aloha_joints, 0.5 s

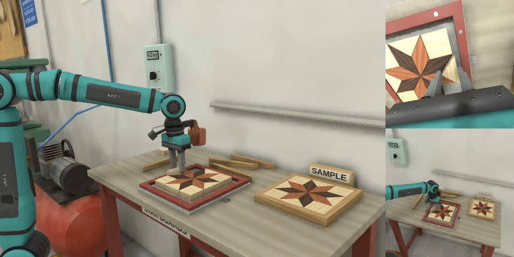R joints 9 -2 107 0 75 -34, 624 -94 910, 0 0 -100, -42 91 0, 36. Camera 397 -1138 1291, 26 94 -22, 96 -28 -7
[0.165, -0.029, 1.866, -0.002, 1.305, -0.594, 0.33]

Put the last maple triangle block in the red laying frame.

[0.172, -0.023, 1.878, -0.001, 1.285, -0.601, 0.24]
